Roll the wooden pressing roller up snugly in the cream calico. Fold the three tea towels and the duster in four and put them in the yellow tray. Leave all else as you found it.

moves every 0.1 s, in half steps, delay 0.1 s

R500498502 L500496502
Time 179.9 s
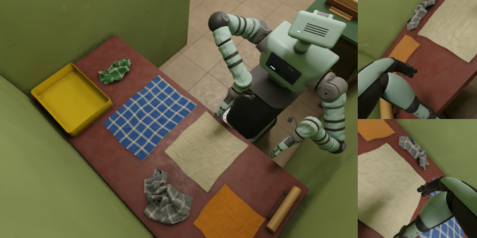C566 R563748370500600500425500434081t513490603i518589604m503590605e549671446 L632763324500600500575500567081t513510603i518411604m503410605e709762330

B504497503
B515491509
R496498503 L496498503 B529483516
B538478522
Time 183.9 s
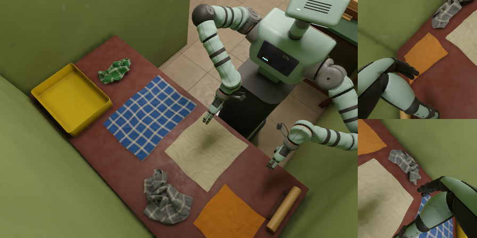C566 R545728355500600500431500427081t513490603i518589604m503590605e528652432 L615744305500600500552500585072t513502605i518419606m503416605e702707318

L494506454498468500500i500499500
L499506458498468500500
L505508461498468500500
L510506464498466500500
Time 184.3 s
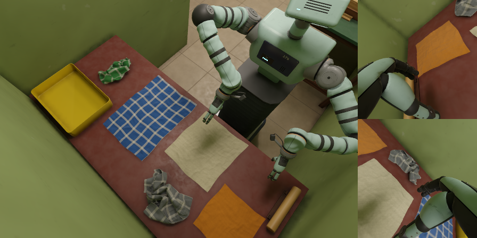C566 R545728355500600500431500427081t513490603i518589604m503590605e528652432 L614747293500600500527500596074t513504604i518417606m503417605e695710317

L513506467498468500500
L513506467498468500500
L515506467500468500500
L517506467500468500500
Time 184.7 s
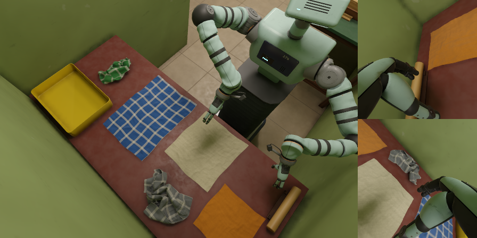C566 R545728355500600500431500427081t513490603i518589604m503590605e528652433 L616749286500600500505500600074t513504604i518417606m503417605e693710316

L518506466498468500500
L518506466498468500500
L518506466500468500500
L520508466500468500500
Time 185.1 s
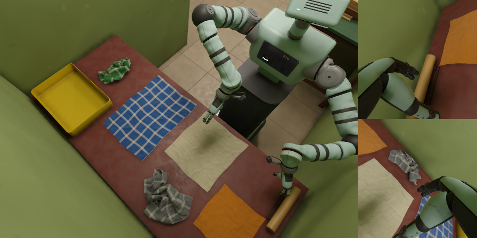C566 R545728355500600500431500427081t513490603i518589604m503590605e528652433 L621752277500600500477500597074t513504604i518417606m503417605e689711315

L522508466498468498500
L522510466498468500500
L524512465498468500500
L526516465500468498500
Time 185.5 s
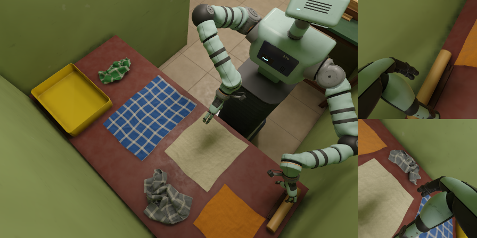C566 R545728355500600500431500427081t513490603i518589604m503590605e528652433 L625755269500600500456500590074t513504604i518417606m503417605e687711315

L528518465500468500500
L530526462498470500500
L534536460498470500500
L530552464498474500500
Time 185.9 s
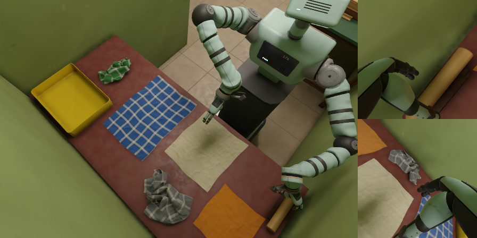C566 R545728355500600500431500427081t513490603i518589604m503590605e528652433 L633762259500600500433500575074t513504604i518417606m503417605e682714315

L528566473498482500500
L518570485
L508566497
L502554502498500498500
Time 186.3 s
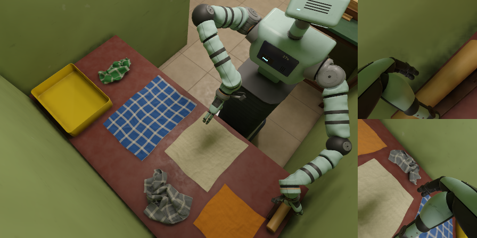C566 R545728355500600500431500427081t513490603i518589604m503590605e528652433 L637776255500600500427500569074t513504604i518417606m503417605e679719316

L501536504
L499516504
hold
L500496502
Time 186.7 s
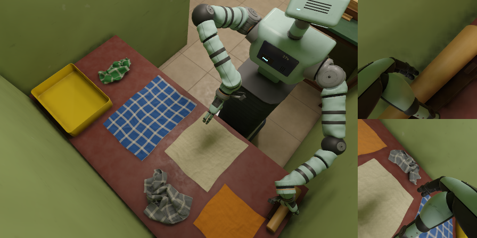C566 R545728355500600500431500427081t513490603i518589604m503590605e528652433 L637784255501600500427501569074t513504604i518417606m503417605e677723318

hold
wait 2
L499494504
L499492506
L501492506
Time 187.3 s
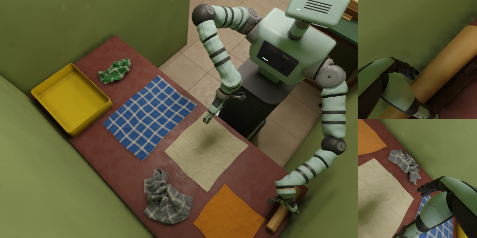C566 R545728355500600500431500427081t513490603i518589604m503590605e528652433 L637784255501600499427501569074t513504604i518417606m503417605e677723318

hold
hold
L498500502500500502500t500498500i500501500m500502500
L498504502t500492500i500506500m500507500
L500502502t500487500i500511500m500512500
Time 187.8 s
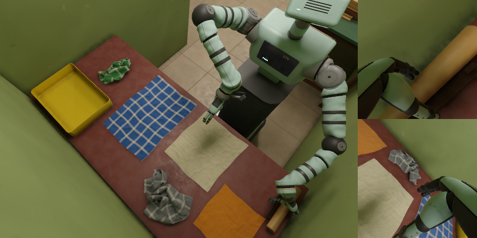C566 R545728355500600500431500427081t513490603i518589604m503590605e528652433 L637784255500600500427500569072t513503604i518418606m504418605e677723318

Lt500488500i500511500m500512500
Lt500488500i500510500m500512500
Lt500489500i500511500m500497500
Lt500498500i500500499m500500499
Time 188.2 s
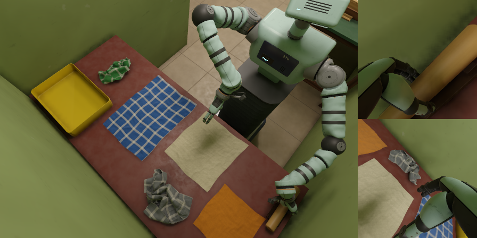C566 R545728355500600500431500427081t513490603i518589604m503590605e528652433 L637784255500600500427500569047t513490605i518430606m504431605e677723318

Lt501486498i500508499m500506499
Lt502472492i499517496m500514497
L501496504t503465487i499524494m500515497
Lm500512497
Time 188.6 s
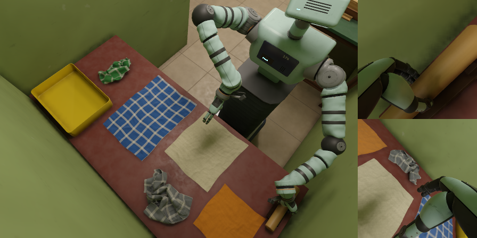C566 R545728355500600500431500427081t513490603i518589604m503590605e528652433 L637784255500600500427500569037t513483604i517434605m503433605e677723318

Lt503465487i500526493m500515497
hold
hold
Lt503467488i499523494m501513497
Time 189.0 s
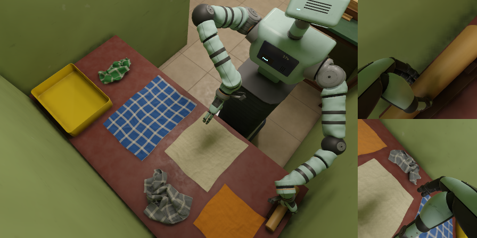C566 R545728355500600500431500427081t513490603i518589604m503590605e528652433 L637784255500600500427500569037t513483605i518434605m503434605e677723318

Lt502471490i499520496m501512497
Lt502474492i500517497m501510498
Lt501476493i500516497
Lt501478494m500509498
Lt501479494i499515497
hold
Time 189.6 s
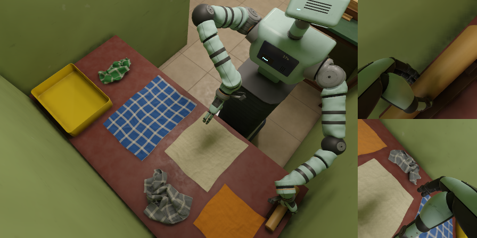C566 R545728355500600500431500427081t513490603i518589604m503590605e528652433 L637784255500600500427500569037t513484604i517434605m503434605e677723318

Lt501477494i500516497
R501498504 Lt502473492i500519496m500511497
R505500503499500496500 Lt502471490i500520495m500512497
R517506505500502486500
R532512507497506474500e490516502
R550516506497508460500e488520502
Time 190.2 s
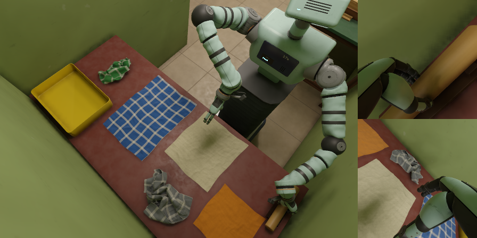C566 R547729356505600500431503428081t513490603i518589604m503590605e528653433 L637784255500600500427500569037t513484604i518435605m503435605e677723318

R566516507497512446500e485526505
R580512506495518434500e479536508
R592500506494524420500e475544510 Lt502472492i499519496m501511497
R600482503496532407500e474546515
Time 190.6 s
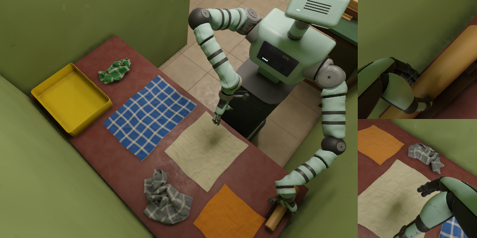C566 R562733356542591495430529434081t513490603i518589604m503590605e524658434 L637785255500600500427500569037t513484604i518435605m503435605e677723318

R599460497500540394500e471556519 Lt502473492i499518496
R585436489502546384500e470562524 Lt502474492i499517496m500510497
R564412481507556375500e472562527 Lt501475493i500516497
R532398476515564365500e471572533
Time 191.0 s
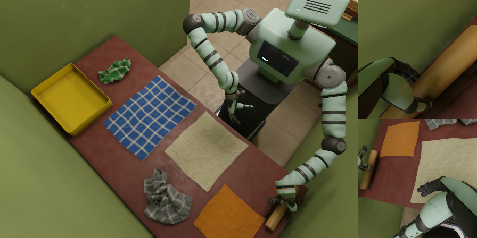C566 R585723354589537474455576452081t513490603i518589604m503590605e519669438 L637784255500600500427500569037t513484604i517435605m504435605e677723318

R491392471522568358500e474576537 Lt502474492i500517496
R446398471529572351500 Lt502473492
R408420473537574341500
R378454485542572332500 Lt502472492i499518496
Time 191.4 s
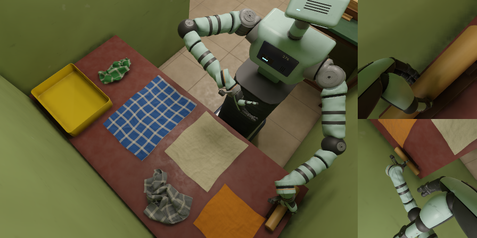C566 R580696345546454424544586474081t513490603i518589604m503590605e513686448 L637784255500600500427500569037t513484604i518435605m504435605e677723318

R358494500543570330500e493586550 Lm500511497
R351534520542570334500e497576553
R361566541537570341500e501572555
R377592560533570350500e506566556
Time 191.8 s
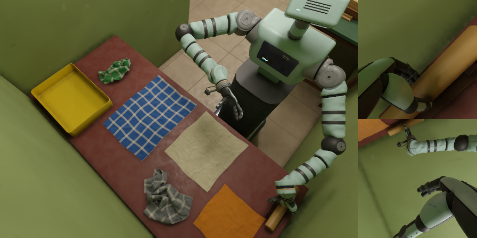C566 R550697344459480411588515456081t513490603i518589604m503590605e511699457 L637784255500600500427500569037t513484604i517435605m503435605e677723318

R402606576531570363500
R428610588529570375500
R450606596527568390500
R471596601528566406500e515536548
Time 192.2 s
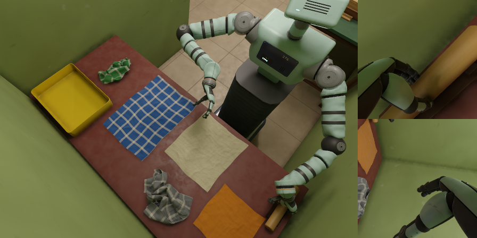C566 R527722360440560447534458416081t513490603i518589604m503590605e513711469 L637784255500600500427500569037t513484604i517435605m503435605e677723318

R487584598527560420500e516532544
R498570592525554433500e515524538
R506554582523548447500e512520532
R508540570519540458500e510514525 L500496502
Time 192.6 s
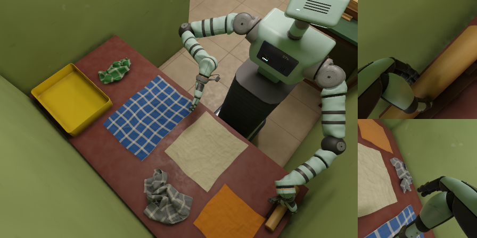C566 R524743382475595483470475408081t513490603i518589604m503590605e516717480 L637784255500600500427500569037t513484604i517435605m503435605e677723318

R508530556517530469500e509512519
R508520543513522480500e506508513
R507510527508514488500e503504508
hold
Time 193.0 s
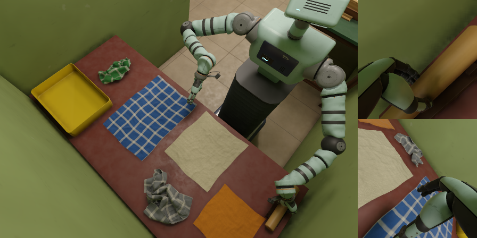C566 R526750395497600498445497417081t513490603i518589604m503590605e518720486 L637784255500600500427500569037t513484604i517435605m503435605e677723318

R501498504502502498500
hold
hold
hold
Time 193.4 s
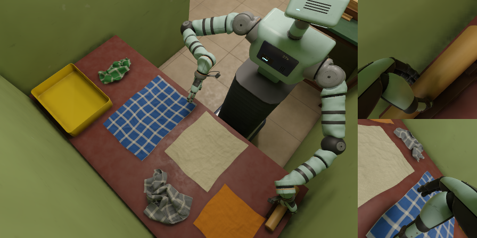C566 R527751396500600500442500418081t513490603i518589604m503590605e518720486 L637784255500600500427500569037t513484604i517435605m503435605e677723318

hold
hold
R503494504
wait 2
L500494502
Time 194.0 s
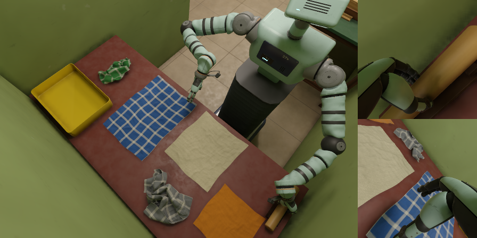C566 R527751397500600500442500418081t513490603i518589604m503590605e518720486 L637784255500600500427500569037t513484604i517435605m503435605e677723318

L500484502502500500500
L501470504
L501450504
L495434507
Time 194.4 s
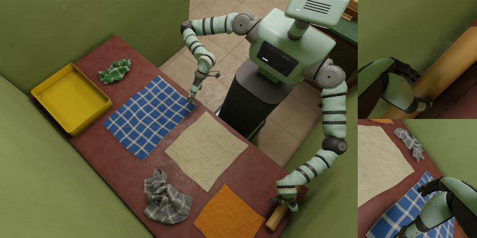C566 R527751397500600500442500418081t513490603i518589604m503590605e518720486 L637779255500600501427500569037t513484604i517435605m503435605e678721317

L481436522500506500500
L466446538500514500500e505482493
L455462546500522500500e501488496
L452474551500526500500
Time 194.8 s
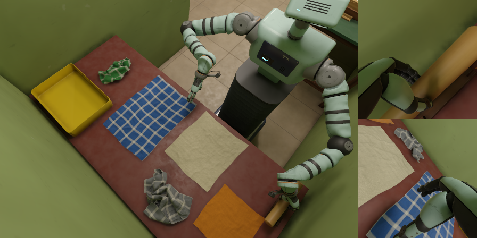C566 R527751397500600500442500418081t513490603i518589604m503590605e518720486 L631769261500600500433500574037t513484604i517435605m503435605e680718316

L450484553502528500500
L452488551502528500500
L454488549500526502500
L454488549500526502500
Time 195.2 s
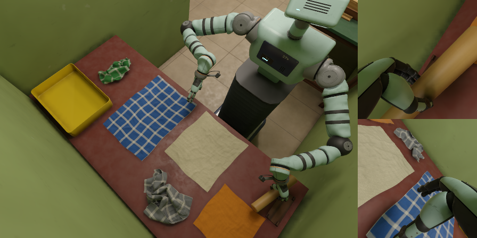C566 R527751397500600500442500418081t513490603i518589604m503590605e518720486 L620766271500600500450500587037t513484604i517435605m503435605e680718316

L454488551500528500500
L454490551500528500500
L454492551500528500500
L454492551500528500500
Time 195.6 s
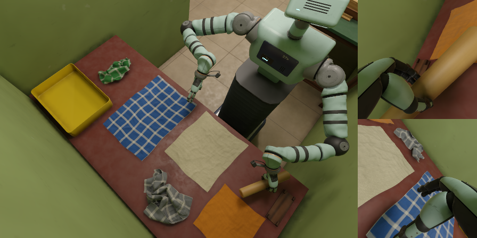C566 R527751397500600500442500418081t513490603i518589604m503590605e518720486 L608765283500600500472500596037t513484604i517435605m503435605e676720316

L454492551502528500500
L454494551502526502500
L454496553500526502500
L456496552500528500500
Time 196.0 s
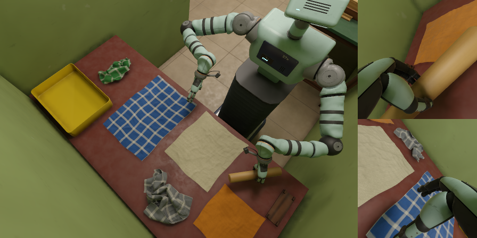C566 R527751397500600500442500418081t513490603i518589604m503590605e518720486 L599764293500600501490499599037t513484604i517435605m503435605e672722317

L458496552500528500500
L458496550500528502500
L458498550500528502500
L460500552500526500500
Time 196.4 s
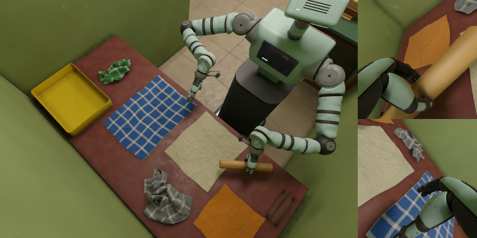C566 R527751397500600500442500418081t513490603i518589604m503590605e518720486 L587765306500600500515500599037t513484604i517435605m503435605e665724319

L462500551500526500500
L460500552500528502500
L460500552500528502500e471502507
L460502552500528500500e469500507
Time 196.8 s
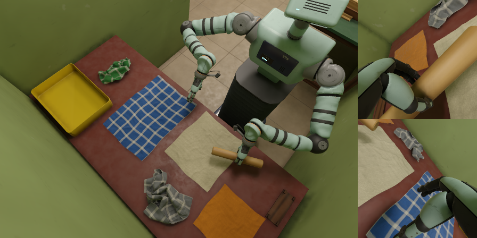C566 R527751397500600500442500418081t513490603i518589604m503590605e518720486 L579766315500600500533500595037t513484604i517435605m503435605e661726320

L459504554500528500500
L459506554500526502500
L457508556502526502500
L456510561502528500500
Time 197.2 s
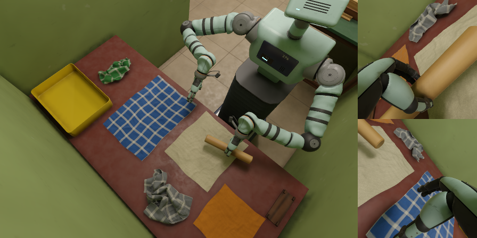C566 R527751397500600500442500418081t513490603i518589604m503590605e518720486 L569768327500600500551500586037t513484604i517435605m503435605e654727323

L456514561500526500500
L457520558500522502500
L466530547500514502500
L478538534500508502500e475512521
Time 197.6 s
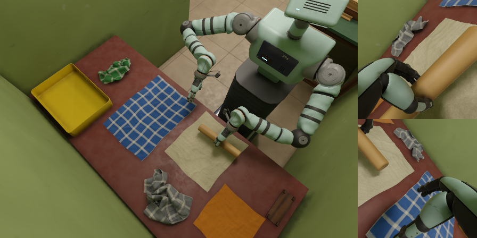C566 R527751397500600500442500418081t513490603i518589604m503590605e518720486 L559773340500600500566499575037t513484604i517435605m503435605e645730328

L487536520
L495526509
L501510504
L502498502
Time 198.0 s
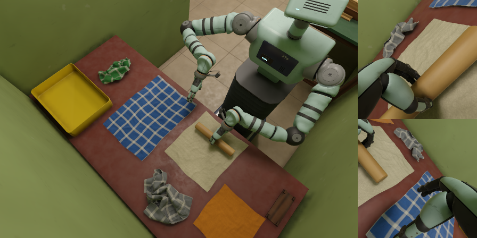C566 R527751397500600500442500418081t513490603i518589604m503590605e518720486 L556781344500600501568500573037t513484605i517435605m503435605e641733331

hold
hold
L502496500500502500500t502473492i500517497
hold
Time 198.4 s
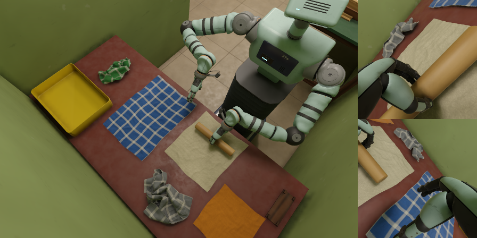C566 R527751397500600500442500418081t513490603i518589604m503590605e518720486 L556781344500600501568500573037t513484605i517435605m503435605e641733332

L504498499
L504500499500502500500
L504502501500504500500
L504504499498504500500t502474493i499516497
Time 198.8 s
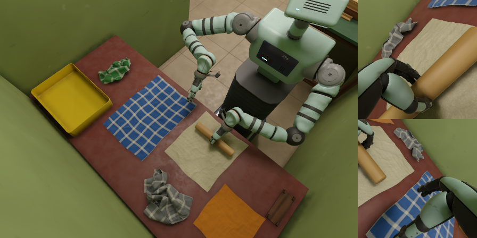C566 R527751397500600500442500418081t513490603i518589604m503590605e518720486 L556781344500600501569499572037t513484604i518435606m503435605e642733331

L502504500
L502504500500502500500
L504504501t501475493
L504504501
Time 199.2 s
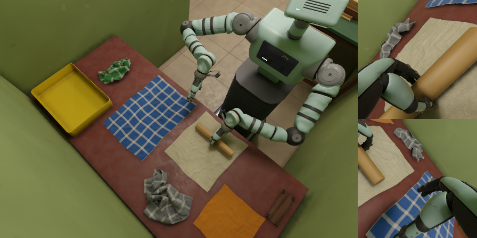C566 R527751397500600500442500418081t513490603i518589604m503590605e518720486 L556784344500600500571500571037t513485605i517435606m503435605e642734332

L502504500i500515497
L502504500t502475493
L502504502
L502504502
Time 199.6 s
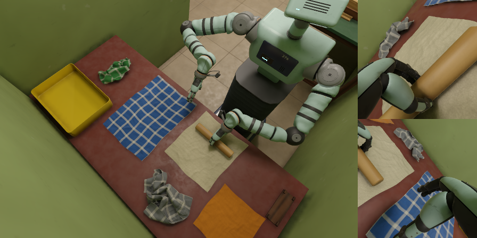C566 R527751397500600500442500418081t513490603i518589604m503590605e518720486 L556786344500600500571500571037t513485605i517435606m503435605e642734332

L502504500
L504506499
L502494500
L502494500
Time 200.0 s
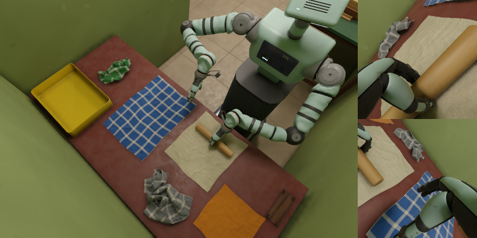C566 R527751397500600500442500418081t513490603i518589604m503590605e518720486 L556786344500600500571500571037t513485605i517435606m503435605e642735332

hold
hold
hold
hold
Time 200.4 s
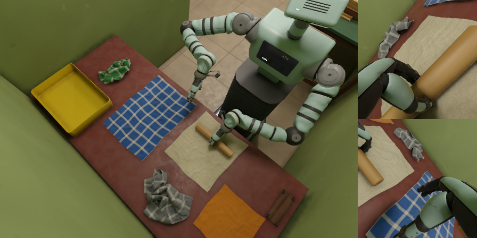C566 R527751397500600500442500418081t513490603i518589604m503590605e518720486 L556786344500600500571500571037t513485605i518435606m503435605e642735332

L502498500t501484497i500510498m500506498
Lt500497500i500502500m500501500
Lt500501500i500499500m500499500
Lt500501500i500498500m500498500
Lt500501500i500498500m500498500
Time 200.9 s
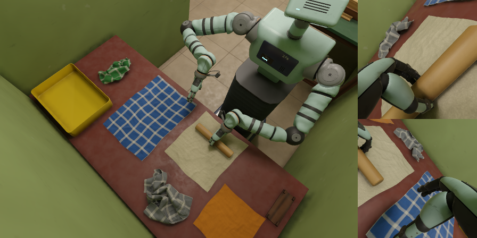C566 R527751397500600500442500418081t513490603i518589604m503590605e518720486 L556786344500600500571500571041t513487605i518434606m503434605e642735332

Lt500502500i500497500m500497500
Lt500508499i500494500m500493500
Lt500511499i500491499m500490500
Lt500508500i500494500m500493500
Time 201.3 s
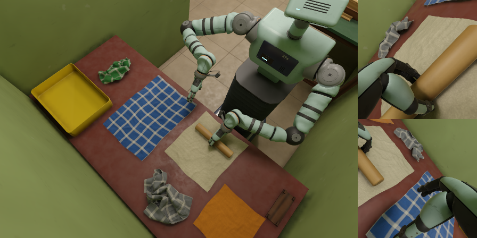C566 R527751397500600500442500418081t513490603i518589604m503590605e518720486 L556786344500600500571500571054t513493604i518427606m503427605e642735332

Li500497500m500498500
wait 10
L502492502
L504478501
L504464499
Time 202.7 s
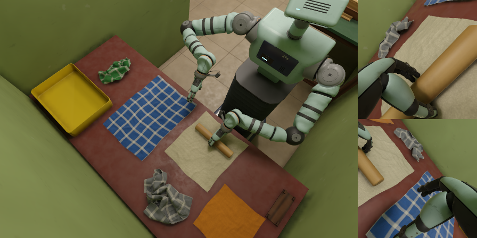C566 R527751397500600500442500418081t513490603i518589604m503590605e518720486 L556786344500600500571500571061t513498605i518424606m503424605e642734332

L506452501
L513450502
L520462500500498502500
L520474500
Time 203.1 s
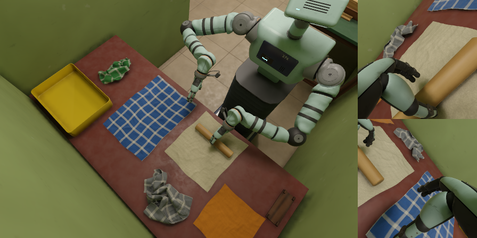C566 R527751397500600500442500418081t513490603i518589604m503590605e518720486 L557777344500600500571500571061t513498605i518424606m503425605e643732330

hold
L504496499
hold
hold
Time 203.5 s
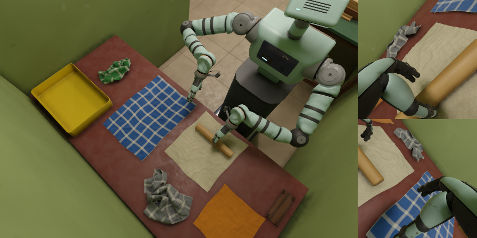C566 R527751397500600500442500418081t513490603i518589604m503590605e518720486 L559774344499600500570500571061t513498605i518424606m503425605e645732329

hold
L504496501
L506498499
hold
L504498499
hold
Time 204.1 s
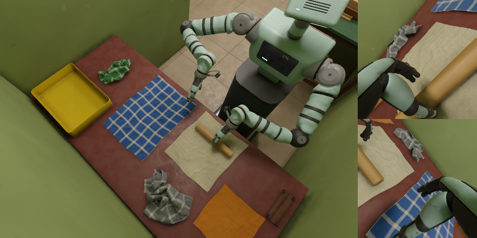C566 R527751397500600500442500418081t513490603i518589604m503590605e518720486 L560774344499600500570500571061t513498605i518424606m503425605e645732329

hold
R510500496t500503501i500497501m500497500 L508496499t500497500i500502500m500503500
R518504489500502500500t500509501i500491501m500491500 L516496499t500491500i500508500m500509500
R529510481500504500500t500512501i500489501m500488500 L524498498500498500500t500489500i500511500m500512500
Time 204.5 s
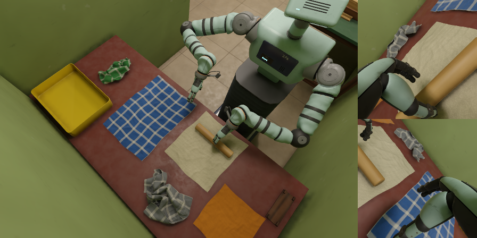C566 R528752396500600500442500419080t513493604i518585605m503586605e518721484 L561774343499600500570500571055t513495605i518427606m503428605e647732328

R538516475500506500500t500512500i500488500m500488500 L530498497t500489500i500511500m500512500e519498491
R544522472500508500500t500511500i500489500m500488500 L536498498t500491500i500505500m500505500e524496488
R546530472500506500500t500511500i500489500m500488500 L540498499498498498500t500497500i500505500m500503500
R545534470500506502500t500513500i500489500m500488500 L542498499t500497500
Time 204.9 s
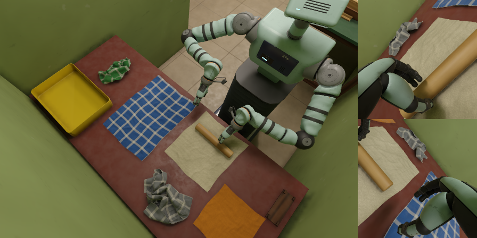C566 R536756391501600500438501421054t513506605i518572606m503573605e519726477 L567774343499600500569501572034t513484605i518436606m503438605e651732327

R544536472500506502500t500502500i500499500m500498500 L542498499t500493499i500507499m500504500
R540538475498506500500t500510499i500494499m500497499 L540498499t500498500i500501500m500501500
R538542475498506500500t500501500i500497500m500497500 L541498501
R534546476500504500500t500504500i500495500m500495500 L541498501t500502500
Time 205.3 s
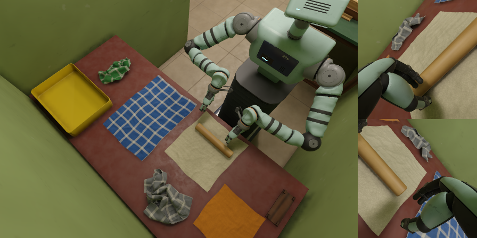C566 R545765384500600500434500424037t513515604i518564605m503566605e524735467 L576774343500600499569501572027t513480604i518441605m503440605e658733325

R531548478500504500500t500501500i500499500m500499500 L541502501502498500500
R527550483500504498500t501517497i500489498m500496499 L541516503
R524550486502502498500t500501500i500499500m500498500 L537532504502500498500
R518546489502502498500t500508498i500494499m500496499 L529538503503500495500
